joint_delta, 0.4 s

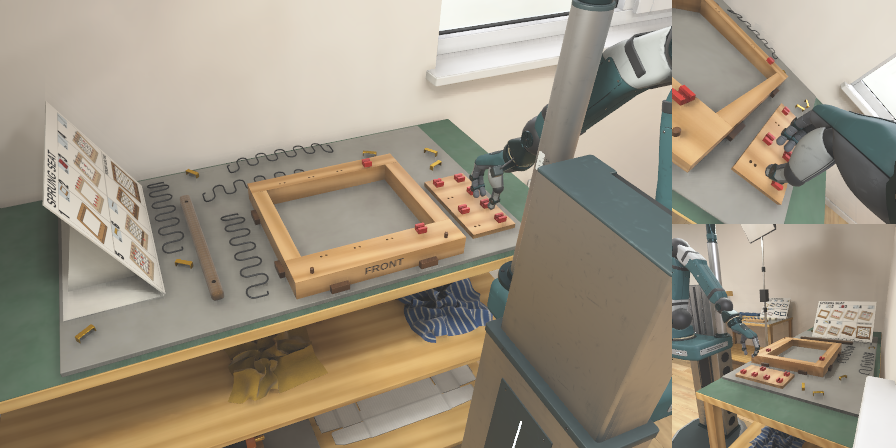R joints -90 8 134 1 0, 42 446 99, 0 0 -100, 0 100 0, 33, tips 15 23 125, 21 70 125, 4 71 125. Torso joints 569. Base. Camera -638 -414 830, 28 74 -61, 93 -37 -1

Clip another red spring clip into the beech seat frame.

R499500500500501501t500500500i500501500m500500500 B542500499
